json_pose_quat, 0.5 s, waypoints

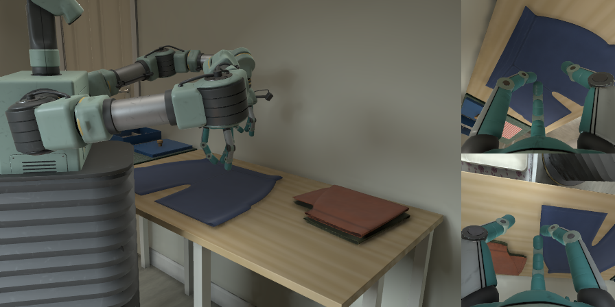R 444 -34 206, -1 1 -100, -22 98 1, 34, tips 0 -51 146, 11 6 146, -11 6 146. L 603 340 205, 9 8 -99, 22 -97 -6, 33, tips 0 50 147, 10 -6 147, -10 -6 147. Base. Camera 245 -1090 519, 20 94 -27, 98 -21 1
{"right": {"position": [0.444, -0.034, 0.206], "rotation": [0.004, 0.108, -0.994, -0.006], "gripper": 0.034, "thumb": [0.000, -0.051, 0.146], "index": [0.011, 0.006, 0.146], "middle": [-0.011, 0.006, 0.146]}, "left": {"position": [0.603, 0.340, 0.205], "rotation": [0.033, -0.992, -0.109, -0.048], "gripper": 0.033, "thumb": [0.000, 0.050, 0.147], "index": [0.010, -0.006, 0.147], "middle": [-0.010, -0.006, 0.147]}, "base": [0.000, 0.000, 0.000]}

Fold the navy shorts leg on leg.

{"right": {"position": [0.440, 0.025, 0.051], "rotation": [0.004, 0.301, -0.953, -0.017], "index": [0.010, 0.006, 0.146], "middle": [-0.010, 0.006, 0.146]}, "left": {"position": [0.711, 0.359, 0.055], "rotation": [0.095, -0.939, -0.297, -0.142], "thumb": [0.000, 0.051, 0.147]}}
